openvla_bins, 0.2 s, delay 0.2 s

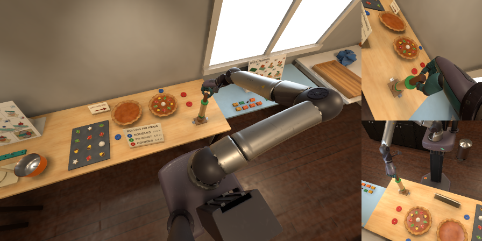R 164 -163 868, 1 52 85, -76 -55 35, 10, tips 14 29 124, 15 63 125, 7 45 63, -10 43 56, -22 42 50. Base. Camera 982, 0 -51 -86

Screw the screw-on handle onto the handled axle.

128 128 128 129 128 128 0 128 128 128 128 128 128 128 128 128 128 128 128 128 128 128 128 128 128
